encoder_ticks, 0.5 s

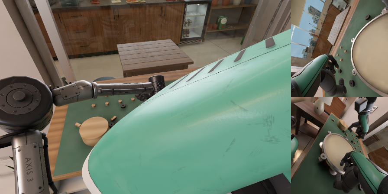R joints 118 102 -90 126 116 -66 -43, 444 -303 59, 7 0 -100, 45 89 3, 15, tips 17 26 106, 17 68 107, 6 44 74, -10 40 64, -22 39 59. L joints 144 6 -108 101 75 -74 66, 554 -83 106, 21 33 -92, -90 44 -5, 23, tips 17 -20 107, 17 -73 107, 6 -43 74, -10 -40 66, -21 -39 60. Torso joints 113. Base. Camera 81 94 569, 71 -29 -64, -39 -92 -1
3388,3206,1023,3487,3370,1302,1559,15,17,26,106,17,68,107,6,44,74,-10,40,64,-22,39,59,3683,2119,820,3201,2900,1207,2797,23,17,-20,107,17,-73,107,6,-43,74,-10,-40,66,-21,-39,60,113,0,0,2048

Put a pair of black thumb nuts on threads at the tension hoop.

3395,3204,1036,3485,3377,1288,1567,21,16,22,106,16,72,107,6,44,74,-10,40,66,-21,39,59,3684,2119,820,3201,2900,1207,2797,23,16,-20,107,17,-73,107,6,-43,75,-10,-40,66,-21,-39,60,113,0,0,2048
